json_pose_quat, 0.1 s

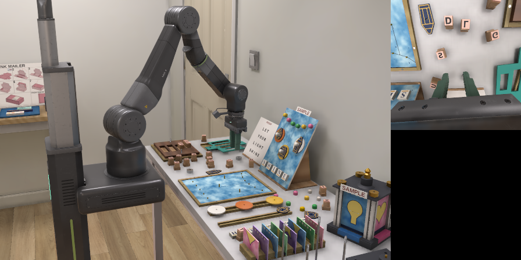R 533 77 77, 0 0 -100, -5 100 0, 30. Base. Camera -217 -1478 653, 33 90 -28, 94 -35 -1
{"arm": {"position": [0.533, 0.077, 0.077], "rotation": [0.001, 0.026, -1.000, -0.002], "gripper": 0.030}, "base": [0.000, 0.000, 0.000]}

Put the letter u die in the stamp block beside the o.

{"arm": {"position": [0.565, 0.033, 0.073], "rotation": [0.001, -0.123, -0.992, -0.001]}}
